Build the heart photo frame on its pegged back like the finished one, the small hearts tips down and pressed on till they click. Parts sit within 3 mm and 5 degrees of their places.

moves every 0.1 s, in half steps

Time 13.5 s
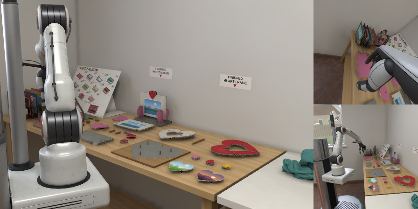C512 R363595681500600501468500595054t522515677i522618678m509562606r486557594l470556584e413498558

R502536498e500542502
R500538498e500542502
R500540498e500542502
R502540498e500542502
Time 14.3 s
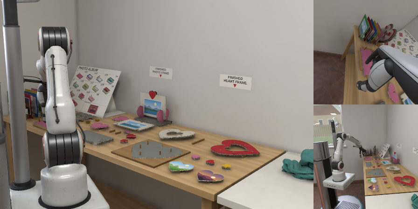C512 R363613681500600500468500595054t522515677i522618678m509562606r486557594l470556584e413516558

R500522500e500536500
R500508498e500520500
R502500498
hold
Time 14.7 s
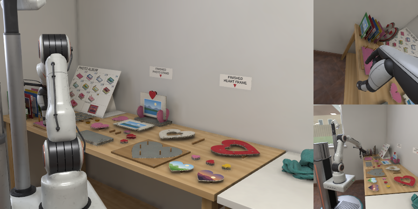C512 R363616681500600501468500595054t522515677i522618678m509562606r486557594l470556584e413520557

hold
hold
R518498489500502500500
R537498479500504500500
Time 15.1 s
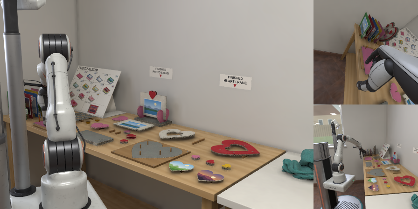C512 R363616681500600500468500595054t522515677i522618678m509562606r486557594l470556584e414520556

R563498466500504502500
R580498457500504500500
R590498451500506500500
R594500448500506500500
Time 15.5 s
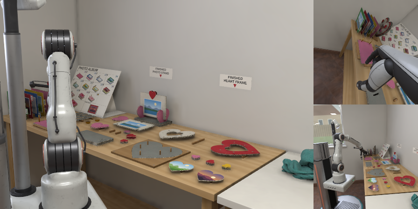C512 R380615672499600501472499596054t522515677i522618678m509562606r486557594l470556584e420516545

R596502448498506498500
R596500448498506498500
R596500448498504498500
R596500446498504498500
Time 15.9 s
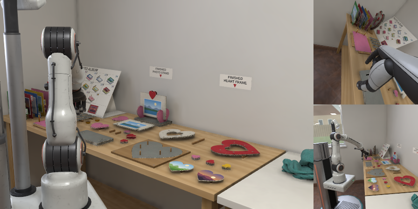C512 R398615662499600502476498597054t522515677i522618678m509562606r486557594l470556584e424514532

R594500448498506498500
R598500448498506498500
R596500448498506498500
R596502448498506498500
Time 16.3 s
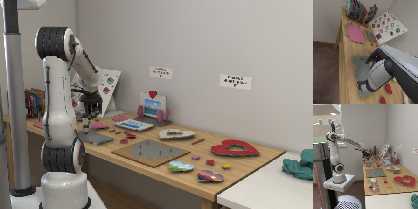C512 R421616650499600502481498598054t522515677i522618678m509562606r486557594l470556584e424514520

R596500448498504498500
R596500448496504498500
R596500448496506498500
R594502446498506498500
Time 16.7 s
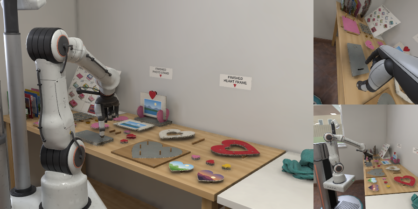C512 R442616639499600501485499599054t522515677i522618678m509562606r486557594l470556584e420515514

R594498442498506498500
R594500440498506498500
R592500438498506498500
R590500437496504498500
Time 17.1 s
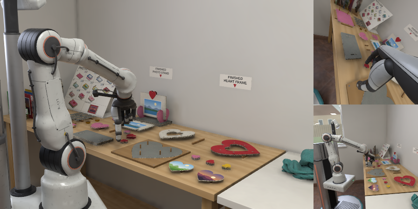C512 R462616626499600502489498599054t522515677i522618678m509562606r486557594l470556584e415516513

R588500435496504498500
R586500433496506498500
R583500429496506498500
R583500427496506498500
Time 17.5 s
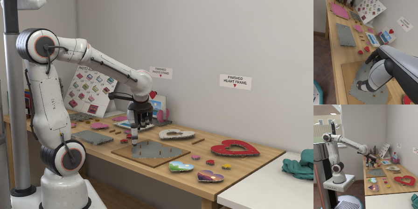C512 R480616612499600502493498600054t522515677i522618678m509562606r486557594l470556584e412515517

R581500427496506498500
R579500427496504498500
R581500425496504498500
R581498425496506498500
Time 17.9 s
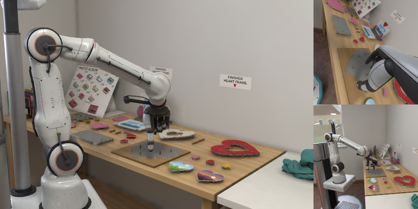C512 R497616596500600502497498600054t522515677i522618678m509562606r486557594l470556584e415515523

R581500425496506500500
R581500425498506500500
R581500425
R581498425496504498500
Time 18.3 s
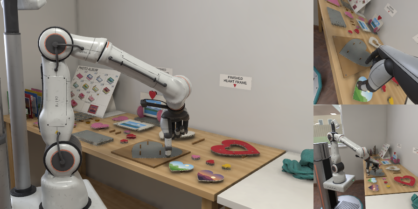C512 R514616580499600502501498600054t522515677i522618678m509562606r486557594l470556584e425514527

R581500425496506498500
R581500425496506500500
R581500425498506500500
R581502425498506500500
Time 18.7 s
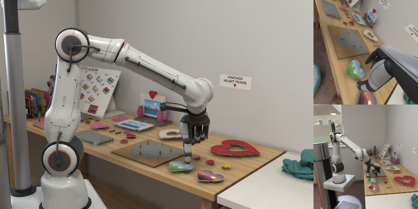C512 R532616564499600502506498600054t522515677i522618678m509562606r486557594l470556584e438515527

R579508427498506498500
R573514431496506498500
R550526452
R525534477498504498500
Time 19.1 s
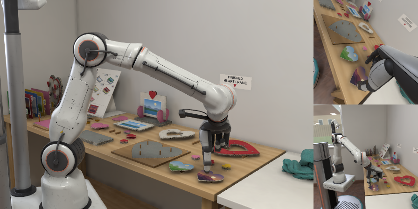C512 R546619550499600501509499600054t522515677i522618678m509562606r486557594l470556584e452518524

R508524494
hold
hold
hold
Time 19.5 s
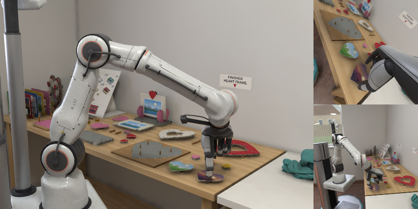C512 R547623549500600500511500599054t522515677i522618678m509562606r486557594l470556584e453519524

hold
hold
R496498500
hold
hold
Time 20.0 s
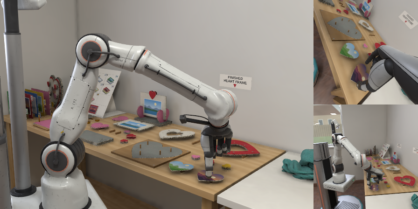C512 R547623549500600500511500599054t522515677i522618678m509562606r486557594l470556584e453519524

hold
R500510498t500506500i500496500
R500520498
R500518498t500506500i500496500
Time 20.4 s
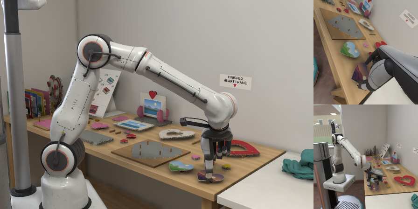C512 R547625549500600500511500599047t522520677i522614678m509562606r486557594l470556584e454519524

R500508498t500504500i500495500
Rt500504500i500495500
Rt499504500
Rt500504500i500494500
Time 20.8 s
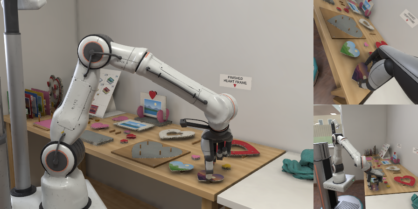C512 R547626549500600500511500599041t521524677i522610678m509562606r486557594l470556584e454519524

Rt500504500i500494500
Rt500504500i500499500
R498500500t500502500i500496499
Rt500506499i500493499m500500497r500500497l500500498
R498498500t501508499i501490499m500499495r500500496l501500496
R498490498r500500496
R498480498m500500495r500500496l501501496
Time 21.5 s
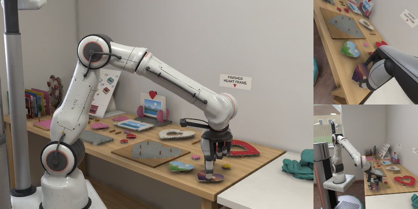C512 R547625549500600500511500599040t521524677i522608678m509561601r486557590l470556581e454519524

R498468500t501509499m500500495r500500496l501501496
R494458508500498500500r500501496
R475458533m500500496r500501496l500501497
R454464558500496500500m500500496r500501496l500501497
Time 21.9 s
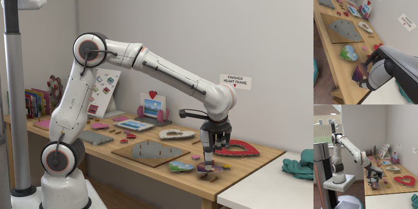C512 R546618550500600500510500599040t521524677i522608678m509561597r486557586l470557577e449518525

R439476578
R433486585500498500500m501500496r499501496l500501497
R433494587502496502500
R431496587m500501497r499502498
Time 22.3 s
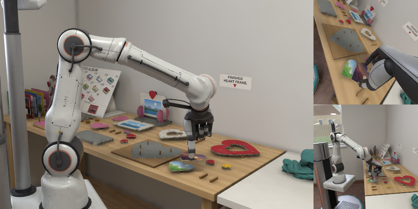C512 R531614570500600500507500600040t521524677i522608678m509561591r486558581l469559573e437515528

R433498585502498500500
R433498587502498500500m500502499r500502499l500501499
R433500587502496500500
R433500587
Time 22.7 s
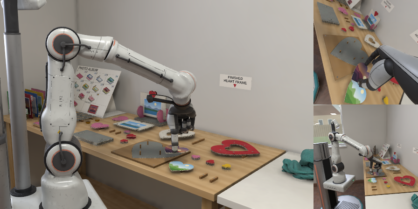C512 R517614588500600499505501600041t521524677i522608678m509563589r486560580l469560572e427514527

R433500587504498500500
R433502587504498500500
R433508585504496502500
R437514580
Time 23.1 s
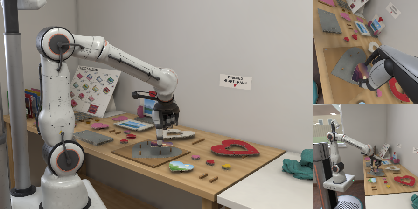C512 R503615607500600499503501600041t521524677i522608678m510564589r486560580l469560572e422514526

R456526560504498500500
R473536535502498500500
R488538512
R498530502504498500500
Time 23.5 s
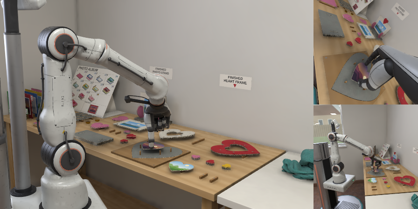C512 R496622616500600499502501600041t521524677i522608678m510564589r486560580l469560572e425514527

R502516498
hold
hold
hold
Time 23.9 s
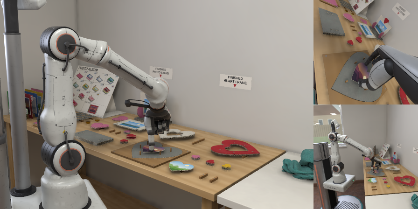C512 R496624616500600501501499600041t521524677i522608678m510564589r486560580l469560572e425514527

hold
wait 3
R502504500500502500500
R504508500500504500500
R502506500
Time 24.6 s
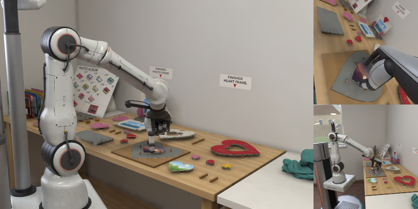C512 R497625616500600501503499600041t521524677i522608678m510564589r486560580l469560572e426514528

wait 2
Rr500501499
Rt500505499i500495499m500499503r500500502l501499502
Rt501498500i500503500m499498510r500499505l502497507
Rt500493500i499508500m499500511r500499509l502495509
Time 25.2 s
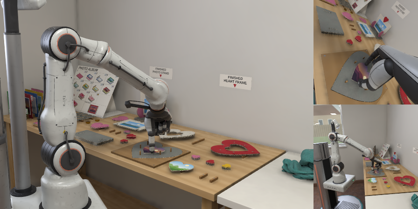C512 R497625617500600501503499600041t521523677i522608678m509562593r486560582l469558574e426514528

Rt501492500i500509500m499501510r500498506l501497509
Rt500494500m500500507r500499503
Rm500499505r500500503l500500503
Rr500500503l500500502
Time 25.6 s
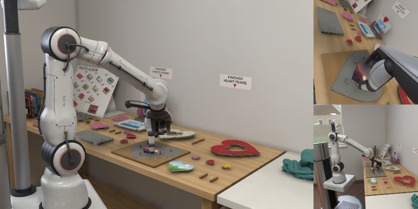C512 R497625616500600501503499600052t521516677i522617678m509562605r486558589l470555583e426514528

hold
Rr500500503
Rr500499502
hold
Rr500499501
hold
Rt500497501i500505501
Rt500487501i500515501
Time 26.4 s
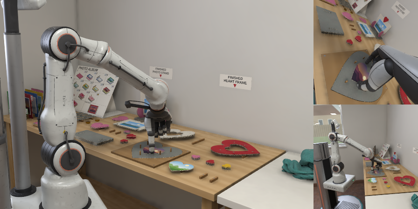C512 R497625617500600501503499600054t521515677i522618679m509562606r486557593l470555585e426514528

Rt500477500i500520500
Rt501479499i500524497
Rt500481498i500517497
hold
